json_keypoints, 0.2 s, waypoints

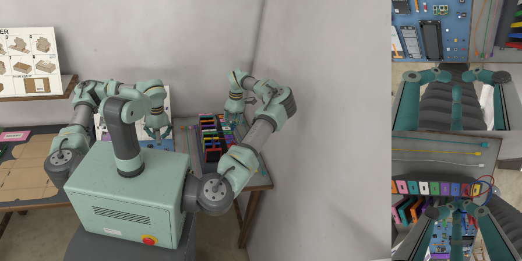R 583 -242 241, -3 -4 -100, -99 16 2, 0, tips 0 -5 148, 8 3 148, -7 4 148. L 380 54 269, 0 0 -100, 74 -67 0, 22, tips 0 19 133, 17 -10 132, -16 -9 132. Base. Camera -360 -235 1002, 74 13 -66, 19 -98 2
{"right": {"points": [586.2, -237.5, 360.9, 592.5, -243.5, 240.8, 572.7, -240.4, 241.3], "thumb": [0.0, -5.2, 147.6], "index": [8.1, 2.9, 148.5], "middle": [-7.2, 4.4, 148.1]}, "left": {"points": [380.4, 54.4, 389.1, 395.8, 40.4, 269.0, 364.6, 68.5, 269.1], "thumb": [0.0, 19.1, 133.0], "index": [16.5, -9.6, 132.3], "middle": [-16.4, -9.1, 132.3]}, "base": [0.0, 0.0, 0.000]}

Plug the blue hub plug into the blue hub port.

{"right": {"points": [586.5, -238.5, 315.1, 593.0, -244.5, 195.0, 573.2, -241.3, 195.4], "thumb": [0.0, 3.5, 142.9], "index": [-5.3, -3.0, 140.9], "middle": [3.8, -2.6, 141.1]}, "left": {"points": [379.8, 54.3, 389.3, 395.4, 40.5, 269.4, 365.0, 68.4, 269.3], "thumb": [0.0, 19.9, 133.1], "index": [16.5, -10.2, 132.4], "middle": [-15.9, -9.2, 132.4]}, "base": [-0.1, 0.1, 0.001]}
